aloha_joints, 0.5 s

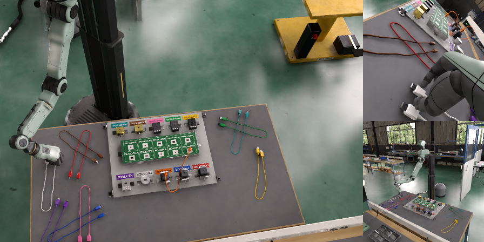R joints -14 25 65 36 -101 -114, 530 226 820, 7 5 -100, -63 77 0, 15, tips 20 32 148, 20 80 150, 8 53 90, -14 49 80. Torso joints 729. Base. Camera 858 1120 2754, -43 -23 -87, -59 80 8
[-0.244, 0.428, 1.139, 0.620, -1.765, -1.982, 0.13, 0.020, 0.032, 0.148, 0.020, 0.080, 0.150, 0.008, 0.053, 0.090, -0.014, 0.049, 0.080, 0.729, 0.000, 0.000, 0.000]

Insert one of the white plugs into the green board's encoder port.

[-0.245, 0.428, 1.137, 0.619, -1.761, -1.983, 0.06, 0.020, 0.037, 0.148, 0.021, 0.075, 0.150, 0.008, 0.052, 0.090, -0.014, 0.049, 0.080, 0.729, 0.000, 0.000, 0.000]
